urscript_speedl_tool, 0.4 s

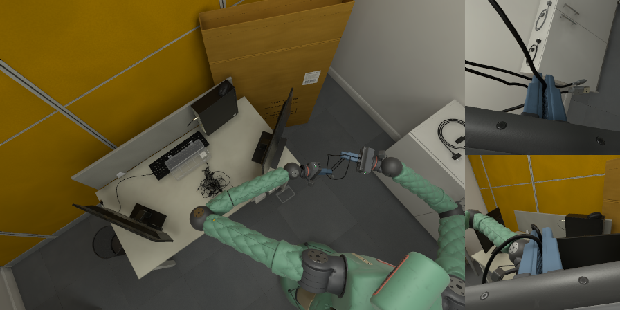R 400 1230 411, -96 -3 29, 29 -8 95, 3. L 384 1441 390, 95 30 4, -28 92 -28, 3. Camera 1830, -8 94 33, 100 8 0

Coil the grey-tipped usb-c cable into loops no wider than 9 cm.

speedl(in_tool([0.000, 0.000, 0.000, 0.00, 0.00, 0.00]), a=5) # right
rq_move(255) # right
speedl(in_tool([0.022, -0.158, -0.117, 0.01, 0.18, 0.07]), a=5) # left
rq_move(251) # left
